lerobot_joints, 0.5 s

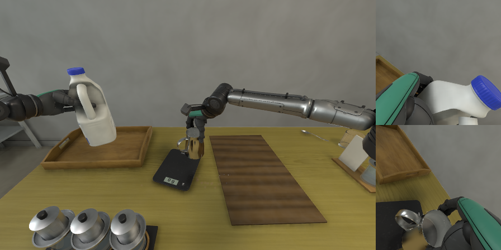R joints 107 28 -102 81 80 -51 32, 636 -32 358, 1 0 -100, 89 46 1, 65, tips 15 8 125, 24 89 125, 6 87 125, -10 43 56, -22 42 51. L joints 56 79 -40 100 90 -26 77, 629 334 511, 50 -82 -29, -84 -54 9, 61, tips 6 -5 123, 21 -80 126, 4 -82 126, -13 -86 121, -27 -89 109. Torso joints 230. Base. Head 0 24. Camera 158 1 702, 85 0 -53, 0 -100 0
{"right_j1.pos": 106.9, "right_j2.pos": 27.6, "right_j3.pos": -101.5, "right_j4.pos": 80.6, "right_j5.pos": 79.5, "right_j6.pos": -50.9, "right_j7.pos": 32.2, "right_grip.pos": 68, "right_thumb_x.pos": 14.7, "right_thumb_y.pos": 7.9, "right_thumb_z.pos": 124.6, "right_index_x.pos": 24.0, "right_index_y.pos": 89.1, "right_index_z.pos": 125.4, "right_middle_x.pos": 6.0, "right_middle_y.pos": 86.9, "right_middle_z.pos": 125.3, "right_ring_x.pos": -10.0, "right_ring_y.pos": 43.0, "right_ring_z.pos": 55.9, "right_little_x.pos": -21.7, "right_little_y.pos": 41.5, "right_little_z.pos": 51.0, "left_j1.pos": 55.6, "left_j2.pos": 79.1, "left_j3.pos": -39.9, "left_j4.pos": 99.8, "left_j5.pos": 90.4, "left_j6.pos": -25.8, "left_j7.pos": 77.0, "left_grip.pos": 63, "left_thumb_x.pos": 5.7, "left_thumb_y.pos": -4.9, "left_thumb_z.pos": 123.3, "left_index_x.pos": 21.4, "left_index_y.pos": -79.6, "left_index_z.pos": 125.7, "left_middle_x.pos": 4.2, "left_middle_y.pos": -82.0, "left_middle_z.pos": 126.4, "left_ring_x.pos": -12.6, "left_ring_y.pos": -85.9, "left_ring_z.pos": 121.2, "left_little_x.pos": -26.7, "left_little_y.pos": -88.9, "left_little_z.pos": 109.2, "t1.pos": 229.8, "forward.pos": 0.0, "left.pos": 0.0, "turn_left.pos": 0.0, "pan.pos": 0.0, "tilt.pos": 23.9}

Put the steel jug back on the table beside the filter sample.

{"right_j1.pos": 110.6, "right_j2.pos": 46.0, "right_j3.pos": -100.3, "right_j4.pos": 92.0, "right_j5.pos": 82.3, "right_j6.pos": -54.4, "right_j7.pos": 27.2, "right_grip.pos": 52, "right_thumb_x.pos": 17.2, "right_thumb_y.pos": 39.5, "right_thumb_z.pos": 119.6, "right_index_x.pos": 22.0, "right_index_y.pos": 70.5, "right_index_z.pos": 124.3, "right_middle_x.pos": 6.1, "right_middle_y.pos": 72.2, "right_middle_z.pos": 123.1, "right_ring_x.pos": -10.0, "right_ring_y.pos": 42.7, "right_ring_z.pos": 55.9, "right_little_x.pos": -21.2, "right_little_y.pos": 41.3, "right_little_z.pos": 51.2, "left_j1.pos": 55.8, "left_j2.pos": 79.4, "left_j3.pos": -39.8, "left_j4.pos": 100.1, "left_j5.pos": 90.4, "left_j6.pos": -26.4, "left_j7.pos": 77.6, "left_grip.pos": 48, "left_thumb_x.pos": 17.1, "left_thumb_y.pos": -49.9, "left_thumb_z.pos": 115.2, "left_index_x.pos": 20.8, "left_index_y.pos": -55.5, "left_index_z.pos": 120.0, "left_middle_x.pos": 5.0, "left_middle_y.pos": -65.6, "left_middle_z.pos": 122.4, "left_ring_x.pos": -12.9, "left_ring_y.pos": -81.7, "left_ring_z.pos": 121.0, "left_little_x.pos": -25.8, "left_little_y.pos": -86.1, "left_little_z.pos": 110.1, "t1.pos": 231.1, "forward.pos": 0.0, "left.pos": 0.0, "turn_left.pos": 0.0, "pan.pos": 0.0, "tilt.pos": 23.9}
